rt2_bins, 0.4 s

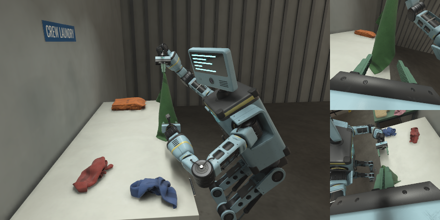R 461 -335 1283, 2 70 -71, 100 -2 0, 3. L 446 -89 981, -2 -100 -8, -100 2 0, 70. Base. Camera 573 1253 1489, -7 -95 -29, -100 8 -2

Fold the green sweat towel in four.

0 128 128 128 128 128 128 255 128 128 128 128 128 128 92 108 108 127
